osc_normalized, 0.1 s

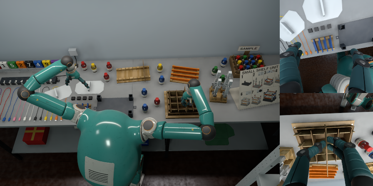R 387 -414 136, 3 8 -100, -27 96 6, 0, tips 0 -8 145, 12 7 146, -12 7 146. L 294 326 248, 0 0 -100, 0 -100 0, 126, tips 0 75 145, 12 -74 147, -12 -74 147. Base. Camera -524 -407 1551, 54 19 -82, 26 -96 -5

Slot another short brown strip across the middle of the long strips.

[0.037, 0.010, -0.018, 0.000, 0.000, 0.000, 1.00, 0.000, 0.000, 0.000, 0.000, 0.000, 0.000, 0.000, 0.000, 0.000, 0.000, 0.000, 0.000, 0.000, 0.000, 0.000, -1.00, 0.000, 0.000, 0.000, 0.000, 0.000, 0.000, 0.000, 0.000, 0.000, 0.000, 0.000, 0.000]
